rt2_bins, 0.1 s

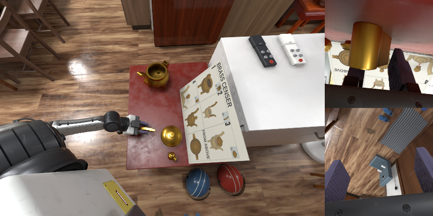R 305 -457 468, 0 0 -100, 0 -100 0, 94. L 264 228 30, 52 -59 -62, 75 66 0, 32. Base. Head 44 68. Camera 202 40 743, 27 26 -93, 69 -72 0

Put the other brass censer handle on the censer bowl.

0 128 128 128 128 128 128 0 128 128 128 128 128 128 254 128 128 128 128 128
